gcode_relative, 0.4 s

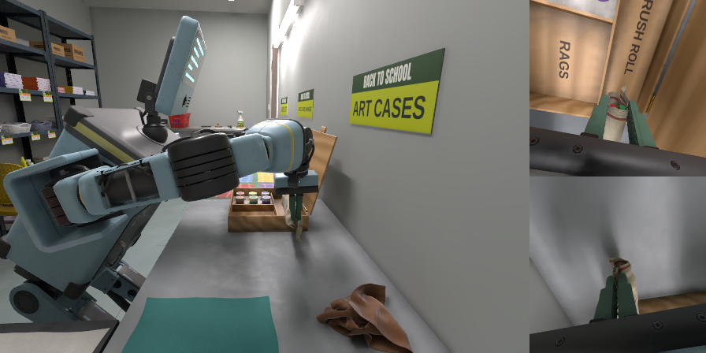R 562 -79 119, 5 10 -99, -99 -10 -6, 4. L 543 146 120, 6 -4 -100, 99 11 5, 26. Base. Camera 495 -791 398, -3 97 -23, 100 3 2

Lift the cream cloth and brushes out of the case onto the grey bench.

T1 G91 G1 X0.6 Y-69.3 Z-1.7 A-0.3 B-0.1 C0.0 S1.5
T2 G91 G1 X0.8 Y-69.2 Z-1.6 A0.0 B0.0 C0.0 S16.4
